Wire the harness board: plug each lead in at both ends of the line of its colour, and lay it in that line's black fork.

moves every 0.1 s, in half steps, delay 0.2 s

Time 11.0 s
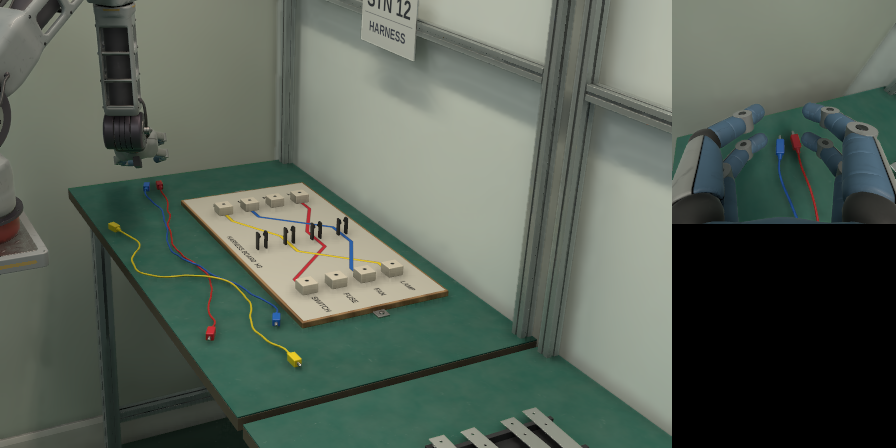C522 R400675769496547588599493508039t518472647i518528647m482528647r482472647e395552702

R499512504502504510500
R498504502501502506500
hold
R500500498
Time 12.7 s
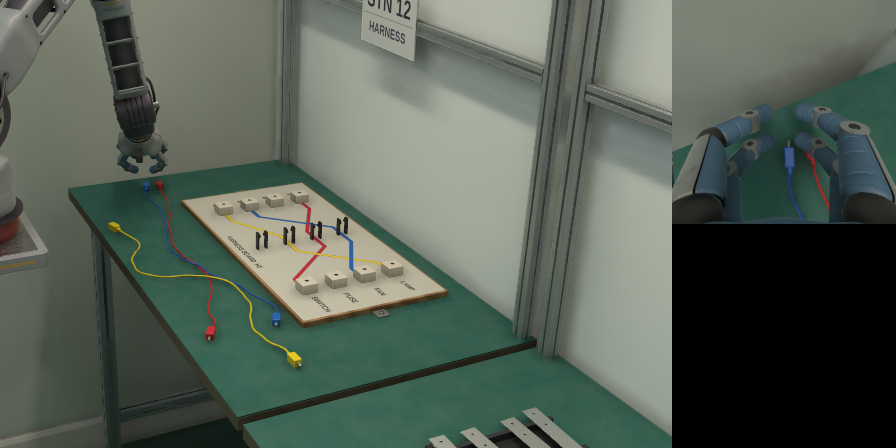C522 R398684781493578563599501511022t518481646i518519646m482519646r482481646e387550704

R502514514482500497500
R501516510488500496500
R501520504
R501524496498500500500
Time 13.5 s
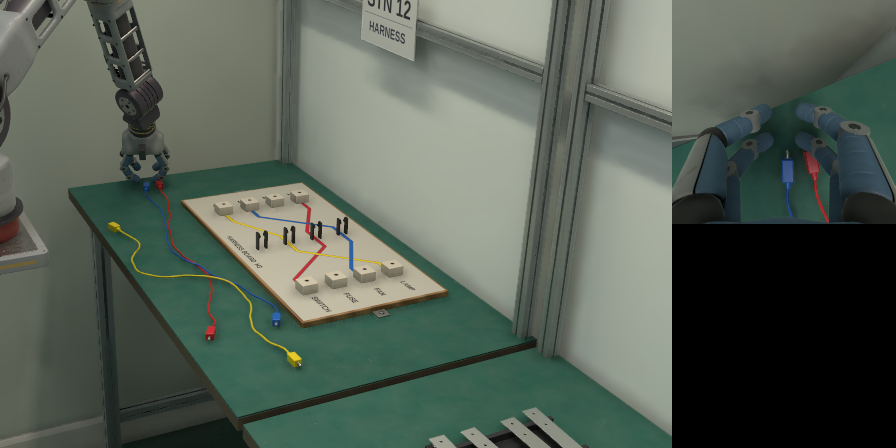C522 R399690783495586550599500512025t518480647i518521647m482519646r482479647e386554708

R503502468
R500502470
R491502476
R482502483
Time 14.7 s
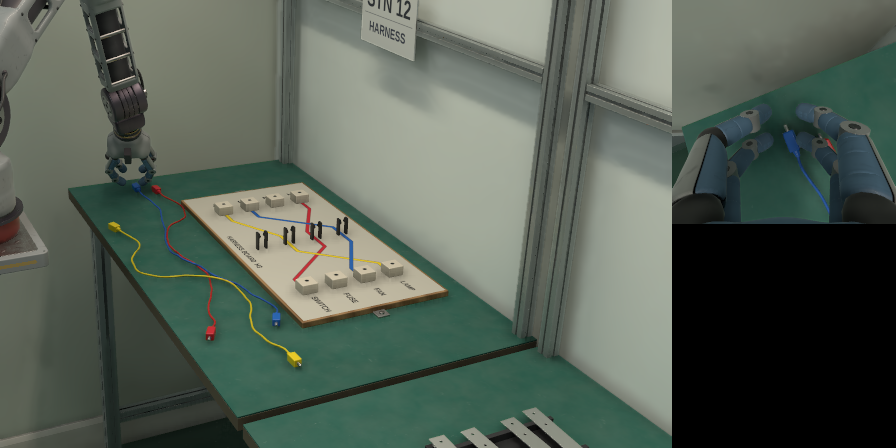C522 R392686773492581558599501512025t518480647i518521647m482521647r482479647e384548704

R509490491538500504500
R507488491536500503500
R505492491528500502500
R503494494520502501500
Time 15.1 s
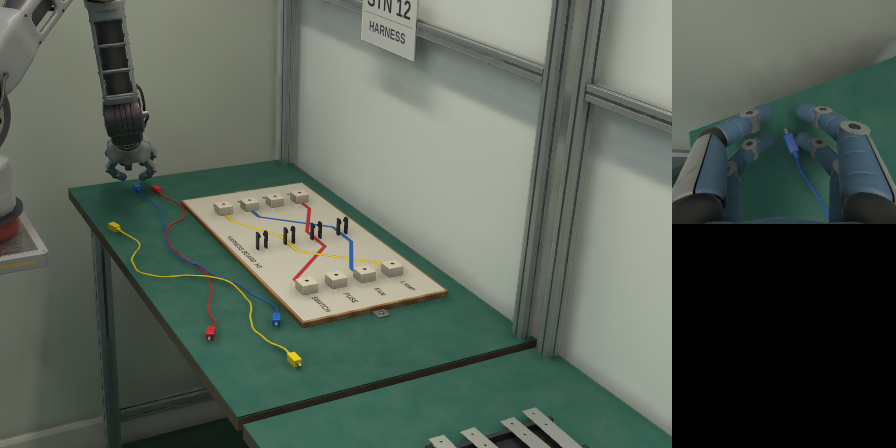C522 R394683771491563577599500512025t518480647i518521647m482521647r482479647e391552704

R500498498510500501500
hold
hold
R500500500
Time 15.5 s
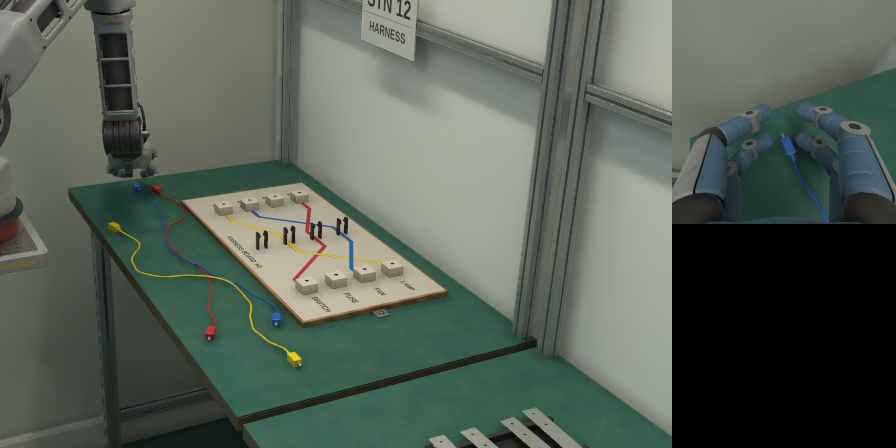C522 R394682771490556582599500512025t518480647i518521647m482521647r482479647e393554705

hold
R502500498502496500500
R502502498504490501500
R504504499508482503500
R505506497510474503500
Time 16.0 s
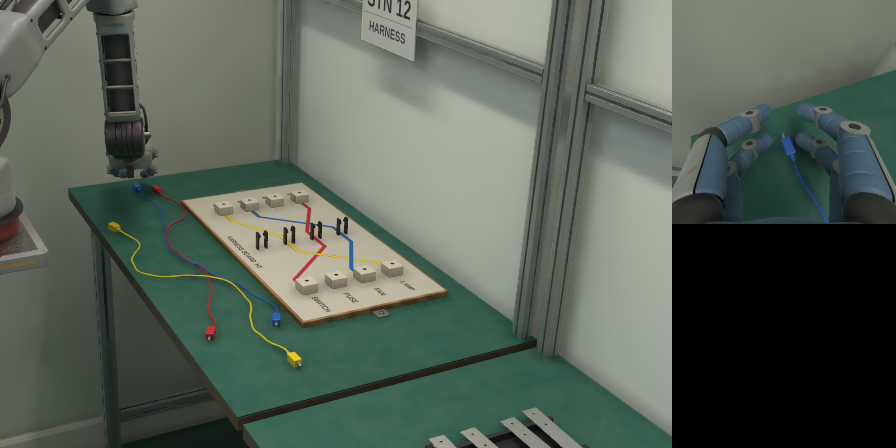C522 R394682771487555583599500515025t518480647i518521647m482521647r482479647e395555705

R505508495512470504500
R505510495512468504500
R505516493509470505500
R505520493508476503500
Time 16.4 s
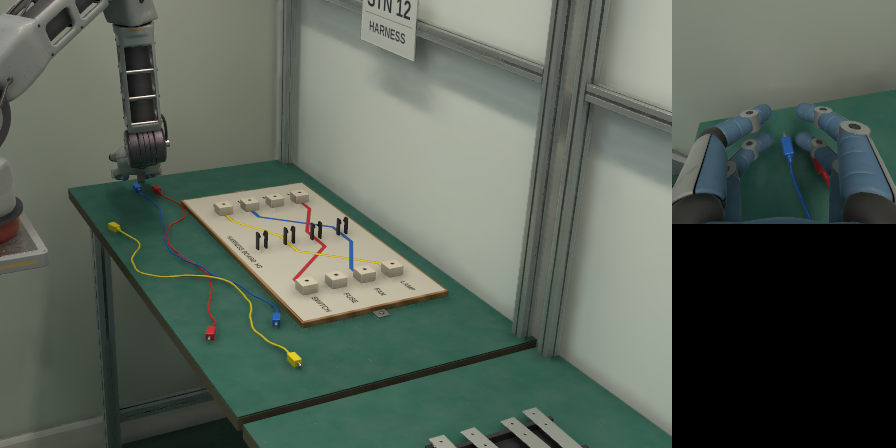C522 R395684770469548582593500536025t518480647i518521647m482521647r482479647e404562703

R503524494506484503500
R500524498
R500518500500498500500
R500514500
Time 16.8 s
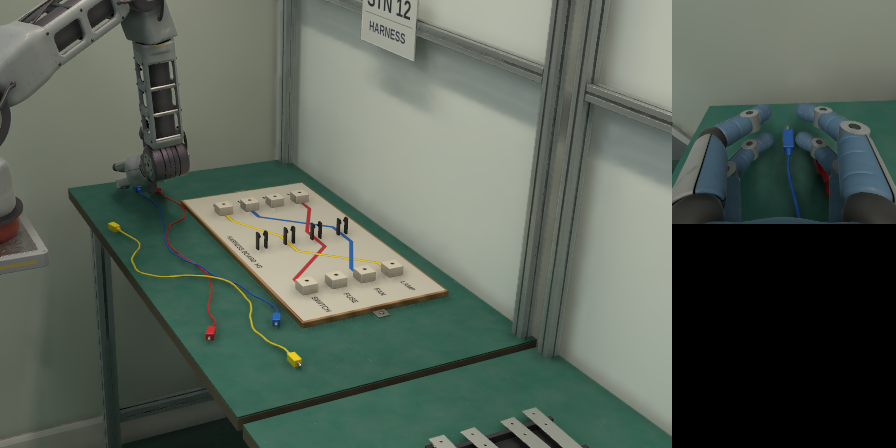C522 R395688769458544579588500547025t518480647i518521647m482519646r482479647e410569703

hold
Rm500504501
Rm500506501
Rm500507502
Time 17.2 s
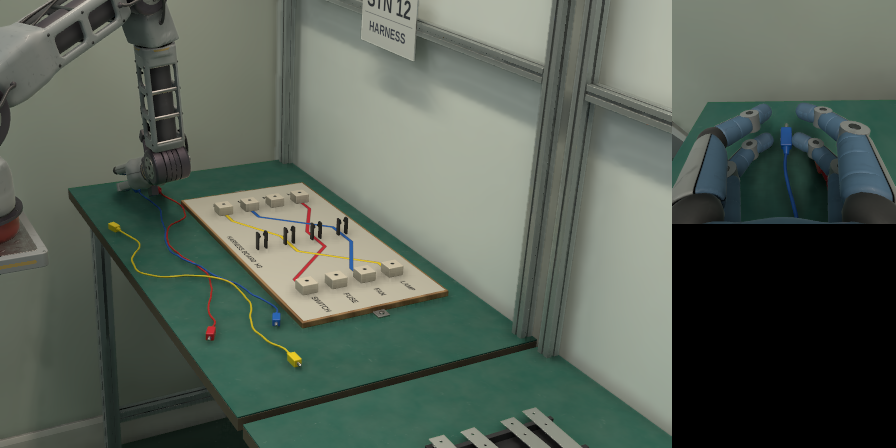C522 R395689769458544579588498547025t518480647i518521647m482517646r482479647e410569704

hold
Rm500508502
Rm500508502
Rm500508502
Rm500509502
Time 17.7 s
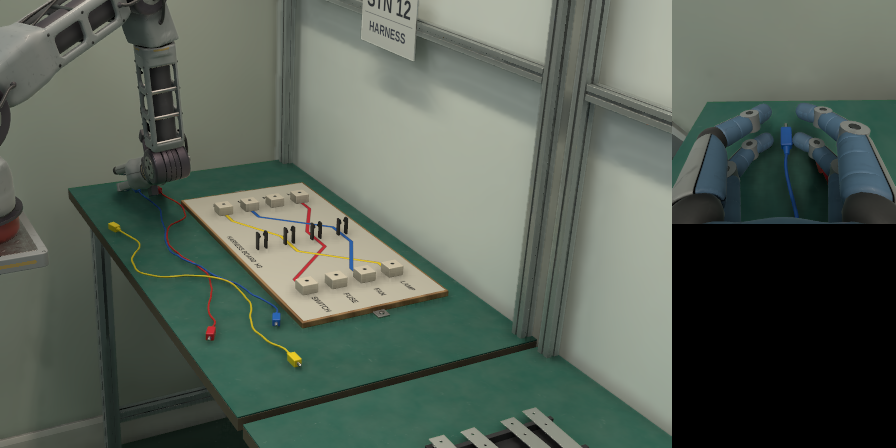C522 R395689769458544579588498547025t518480647i518521647m482519646r482479647e410569704

hold
Rm500509502
hold
Rm500509502
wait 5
R500498500
R500484500
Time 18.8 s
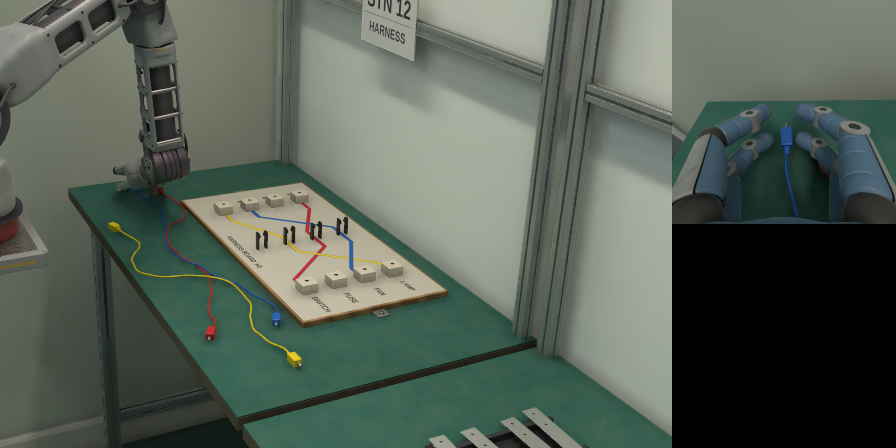C522 R395689769458544579588498547025t518480647i518521647m482521647r482479647e410569704

R500468500499500504500
R500460498499498504500m500497499
R500464498m500494499
R498472500m500494499
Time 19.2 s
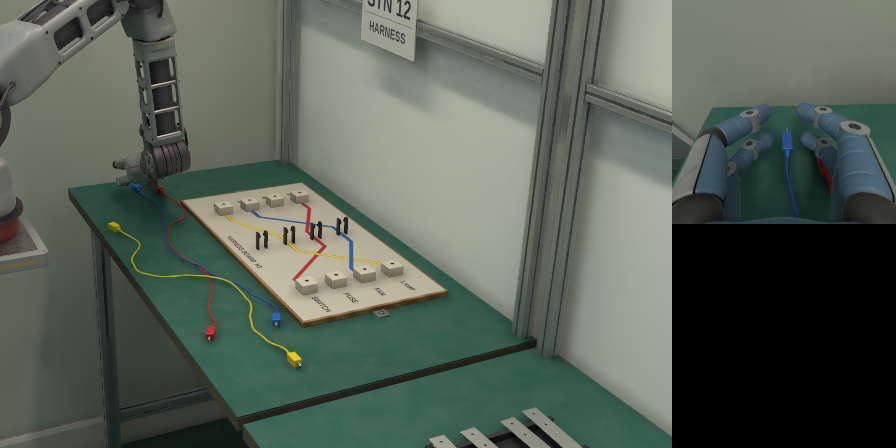C522 R395682768457544579588501548025t518480647i518521647m482526648r482479647e409564702

R498484500500500502500m500496499
R498494500
hold
hold
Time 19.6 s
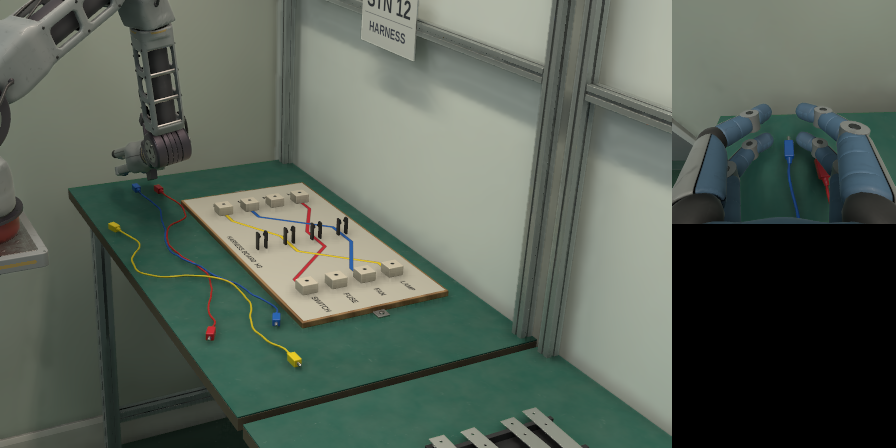C522 R395679768456544579588502548025t518480647i518521647m482521647r482479647e408561700

R502508500
R502518502500500498500
R504530503
R502538502500500498500
R504538503500500498500
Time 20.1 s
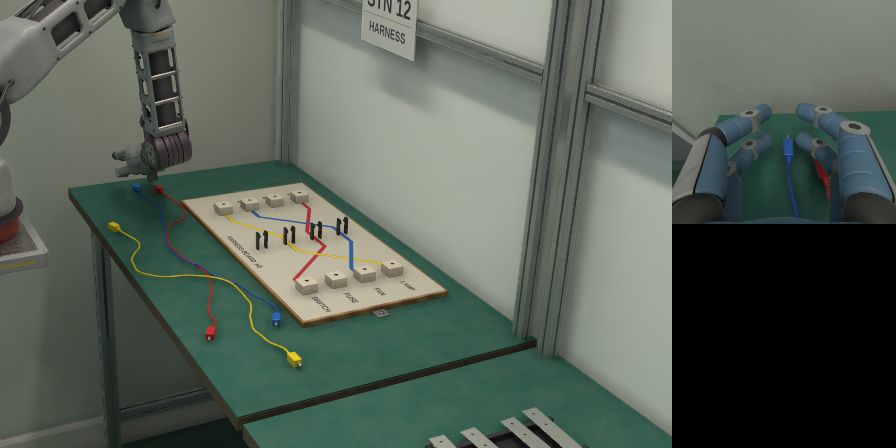C522 R395682769457544579588501548025t518480647i518521647m482521647r482479647e409564701

R502530502
R502520500
R500512500
hold
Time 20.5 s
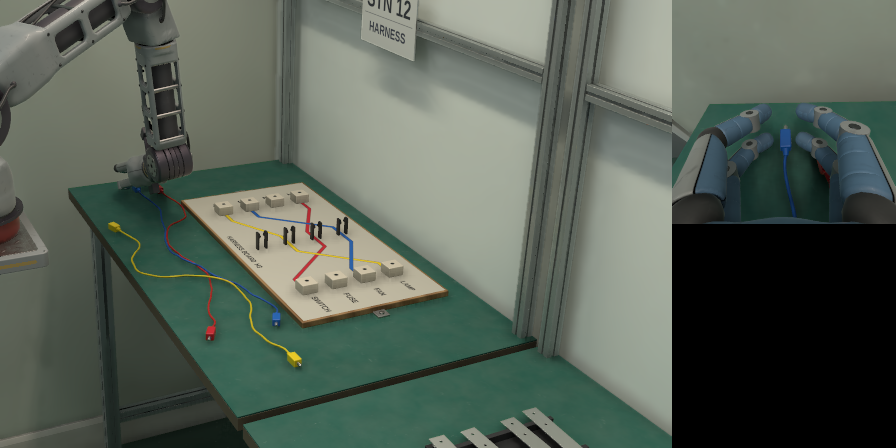C522 R395689769457544579588500548025t518480647i518521647m482520646r482479647e410569703

hold
R498504498t500502500i500498500m500500501r500502500
R498502498t500505500i500495500m500497501r500505500
R500500500t500505500m500496500
